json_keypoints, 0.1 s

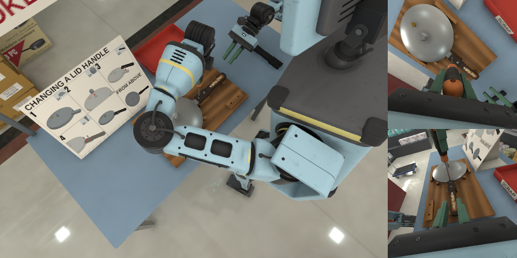R 378 -98 127, 15 83 -53, 98 -18 1, 20. L 406 73 191, -1 0 -100, 27 -96 -1, 33. Base. Camera 147 487 952, 20 -29 -94, -83 -56 0
{"right": {"points": [359.4, -198.3, 191.1, 358.0, -94.8, 127.0, 397.7, -102.0, 127.2]}, "left": {"points": [408.1, 73.0, 310.9, 413.5, 47.7, 190.8, 399.2, 98.6, 191.1]}, "base": [0.0, 0.0, 0.000]}

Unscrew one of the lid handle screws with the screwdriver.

{"right": {"points": [360.0, -198.2, 190.7, 358.5, -94.8, 126.6, 398.3, -101.9, 126.8]}, "left": {"points": [407.5, 74.4, 308.0, 413.5, 67.1, 187.9, 399.5, 82.0, 188.0]}, "base": [-0.2, 0.1, 0.000]}
